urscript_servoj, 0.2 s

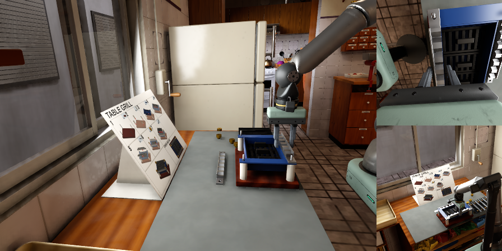R joints 11 4 21 126 -1 50 -79, 397 60 103, 0 0 -100, 100 0 0, 36. Torso joints 480. Base. Camera 568 865 410, 17 -94 -29, -98 -17 -5
servoj([0.2002, 0.0638, 0.3750, 2.2033, -0.0242, 0.8788, -1.3808])
rq_move(172)
set_torso([0.480])
set_base([0.000, 0.000, 0.0000])

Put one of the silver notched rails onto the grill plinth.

servoj([0.2002, 0.0649, 0.3749, 2.2037, -0.0241, 0.8783, -1.3809])
rq_move(179)
